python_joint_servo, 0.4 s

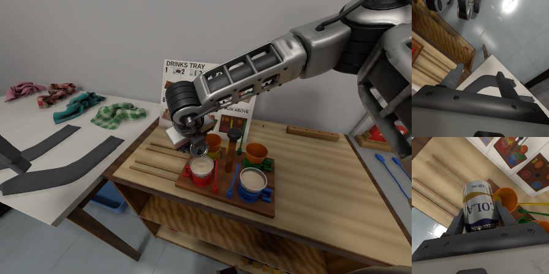R joints 112 19 -114 111 -103 73 72, 455 -52 130, 44 -9 -89, 32 -92 24, 64. L joints 118 71 -95 119 -71 105 -131, 345 300 243, 0 0 -100, 0 100 0, 75. Torso joints 344. Base. Head -13 41. Camera 122 -19 445, 73 -16 -66, -22 -98 0
right.servo_j([1.953, 0.328, -1.981, 1.933, -1.796, 1.280, 1.257])
right.gripper.move(0.064)
left.servo_j([2.064, 1.245, -1.651, 2.070, -1.238, 1.833, -2.278])
left.gripper.move(0.075)
torso.move(0.344)
base.move(0.000, 0.000, 0.000)
head.move(-0.221, 0.721)

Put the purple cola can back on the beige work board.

right.servo_j([1.898, 0.253, -1.926, 1.627, -1.400, 1.431, 0.883])
right.gripper.move(0.058)
left.servo_j([2.065, 1.245, -1.650, 2.069, -1.236, 1.834, -2.278])
